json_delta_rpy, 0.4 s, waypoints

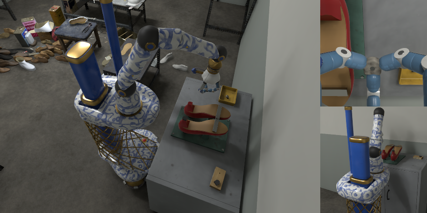R 464 164 170, -1 -1 -100, 50 87 -1, 16, tips 0 -18 131, 13 8 131, -13 7 132. Base. Camera 452 -600 986, -19 56 -81, 94 34 2

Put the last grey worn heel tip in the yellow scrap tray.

{"arm": {"position": {"x": 89.1, "y": 118.5, "z": -69.0}, "rotation": {"roll": 0.3, "pitch": -0.4, "yaw": 0.0}, "grip": 0.01, "thumb": {"thumb_x": 0.0, "thumb_y": 15.0, "thumb_z": -9.9}, "index": {"index_x": -20.4, "index_y": -12.5, "index_z": -18.0}, "middle": {"middle_x": 19.9, "middle_y": -10.8, "middle_z": -18.6}}, "base": {"forward": 0.1, "left": -0.1, "turn_left": 0.0}}
